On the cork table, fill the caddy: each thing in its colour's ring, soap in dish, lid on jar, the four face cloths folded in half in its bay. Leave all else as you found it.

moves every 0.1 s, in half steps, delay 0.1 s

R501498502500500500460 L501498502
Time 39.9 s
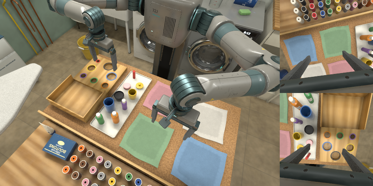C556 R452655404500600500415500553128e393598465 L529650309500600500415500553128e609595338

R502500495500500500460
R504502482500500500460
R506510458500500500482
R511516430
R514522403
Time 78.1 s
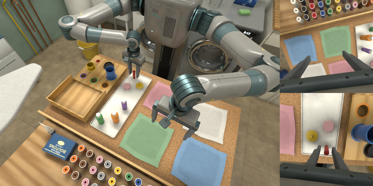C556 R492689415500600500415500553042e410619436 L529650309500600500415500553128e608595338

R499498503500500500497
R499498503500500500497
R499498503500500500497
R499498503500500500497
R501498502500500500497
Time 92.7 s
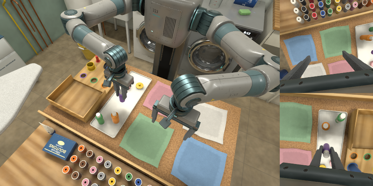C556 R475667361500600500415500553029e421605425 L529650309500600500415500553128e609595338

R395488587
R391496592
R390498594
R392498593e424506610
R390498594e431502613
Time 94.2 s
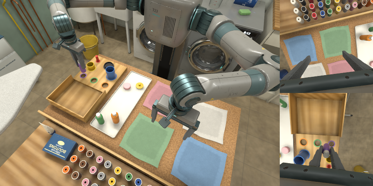C556 R413666411501600500415501553029e386607490 L529650309500600500415500553128e609595338

R474558524
R488568511
R497566506
R501552502
R503532501
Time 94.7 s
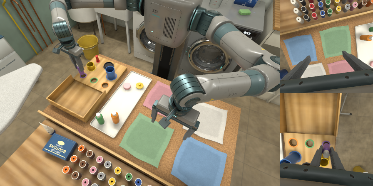C556 R408677415500600500415500553029e385612497 L529650309500600500415500553128e608595338

R503516501
hold
hold
R501498502
hold
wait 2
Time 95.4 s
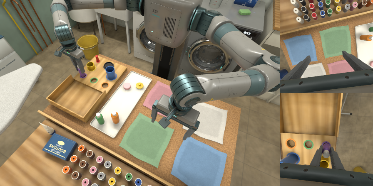C556 R409680415500600500415500553029e385614497 L529650309500600500415500553128e608595338

R503498501
R504498500
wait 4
R500504500
R500510500
R500516500
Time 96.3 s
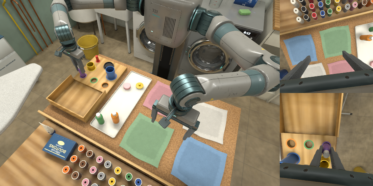C556 R409681415500600500415500553029e385614497 L529650309500600500415500553128e608595338

R500520500
R501520502
R501520502
R501514502
hold
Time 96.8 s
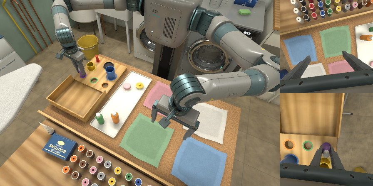C556 R409685415500600500415500553029e385616497 L529650309500600500415500553128e608595338

hold
hold
hold
R501498502500500500522
hold
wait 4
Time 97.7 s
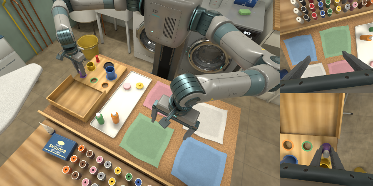C556 R409686415500600500415500553030e385616497 L529650309500600500415500553128e608595338

hold
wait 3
R503484501
R503468501
R503438501
R502412499
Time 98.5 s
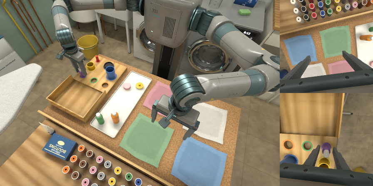C556 R409684415500600500415500553051e385616497 L529650309500600500415500553128e608595338

R509398488e503452477
R517400470
R534426437
R547456409
R560482386
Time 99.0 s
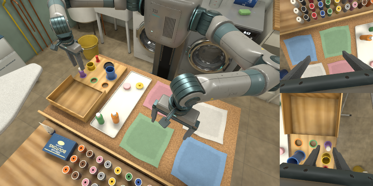C556 R411667411500600500415500553051e385608492 L529650309500600500415500553128e608595338

R565494376
R567498370
R569498369
R569498369
R569498369e565492371
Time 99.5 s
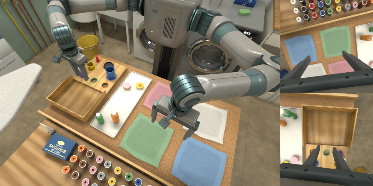C556 R422665387500600501415500553051e392606466 L529650309500600500415500553128e608595338

R567498370
R567498370
R567498370
R565498371
R563498372
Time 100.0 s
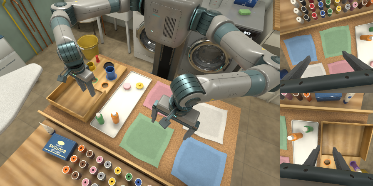C556 R435665362501600501415500553051e406605441 L529650309500600500415500553128e609595338

R562502378
R551514402
R538530428
R519552460
R508568482
